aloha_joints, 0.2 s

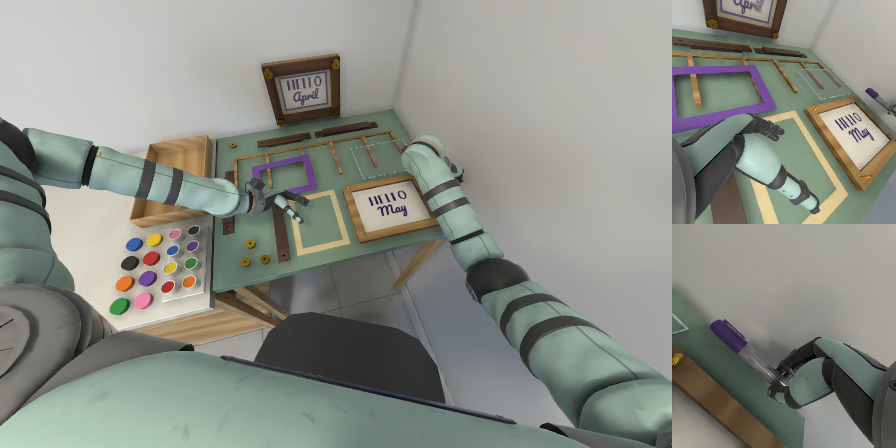R joints 48 9 -21 71 25 -133 133, 589 -208 60, 7 -16 -99, 41 -89 17, 12, tips 13 27 104, 18 51 105, 4 52 105. L joints 80 74 -115 114 130 10 38, 437 173 68, -10 -86 -49, -89 -14 43, 81, tips 13 11 103, 18 -89 104, 4 -89 105. Torso joints 261. Base. Head 10 53. Camera 120 15 572, 50 11 -86, 18 -98 -2
[1.399, 1.294, -2.013, 1.996, 2.264, 0.182, 0.659, 1.00, 0.013, 0.011, 0.103, 0.018, -0.089, 0.104, 0.004, -0.089, 0.105, 0.840, 0.153, -0.367, 1.242, 0.436, -2.320, 2.315, 0.15, 0.013, 0.027, 0.104, 0.018, 0.051, 0.105, 0.004, 0.052, 0.105, 0.261, 0.000, 0.000, 0.000, 0.180, 0.932]

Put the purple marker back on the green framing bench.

[1.396, 1.293, -2.010, 1.995, 2.262, 0.181, 0.659, 1.00, 0.013, 0.010, 0.103, 0.018, -0.089, 0.104, 0.004, -0.089, 0.105, 0.843, 0.169, -0.402, 1.186, 0.453, -2.270, 2.348, 0.00, 0.014, 0.039, 0.100, 0.017, 0.043, 0.102, 0.003, 0.048, 0.103, 0.262, 0.000, 0.000, 0.000, 0.180, 0.932]
